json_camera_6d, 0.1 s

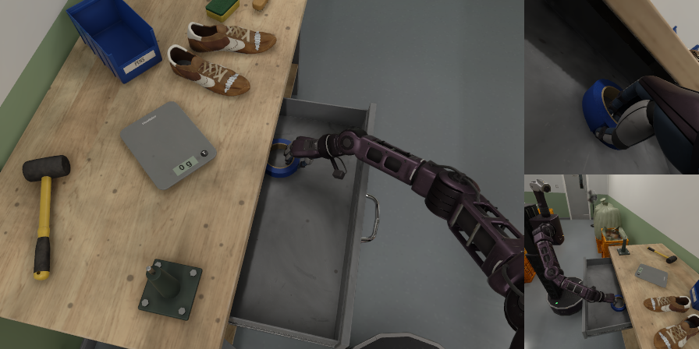R 90 -31 1148, -24 39 89, -95 -30 -12, 13, tips 14 23 105, 17 51 105, 3 47 106, -10 49 102, -23 47 93. Camera 1027, -4 -47 -88
{"arm": {"position": [0.090, -0.031, 1.148], "rotation": [-0.219, 0.870, -0.443, -0.946, -0.301, -0.123], "gripper": 0.013, "thumb": [0.014, 0.023, 0.105], "index": [0.017, 0.051, 0.105], "middle": [0.003, 0.047, 0.106], "ring": [-0.010, 0.049, 0.102], "little": [-0.023, 0.047, 0.093]}}

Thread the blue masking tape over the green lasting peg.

{"arm": {"position": [0.099, -0.031, 1.141], "rotation": [-0.190, 0.866, -0.463, -0.957, -0.268, -0.109], "gripper": 0.000, "thumb": [0.015, 0.047, 0.096], "index": [0.017, 0.037, 0.100], "middle": [0.004, 0.040, 0.102], "ring": [-0.010, 0.048, 0.101], "little": [-0.022, 0.044, 0.092]}}
